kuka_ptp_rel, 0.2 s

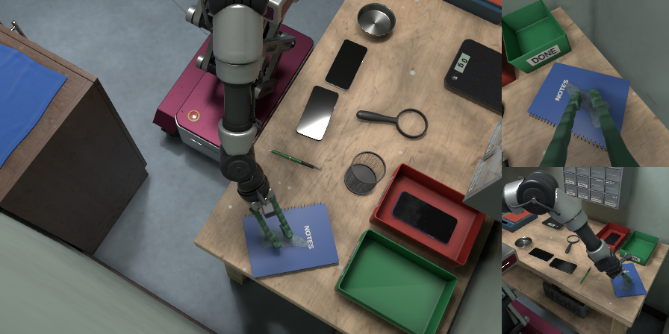R joints -31 66 -1 82 87 23 61, 608 449 45, 21 57 -80, 94 -34 0, 18. Torso joints 278. Camera 840 489 1180, -29 -16 -94, -50 86 1

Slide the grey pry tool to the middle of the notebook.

PTP_REL {A1 0.17, A2 0.48, A3 0.23, A4 -0.28, A5 0.30, A6 -0.14, A7 -0.50}
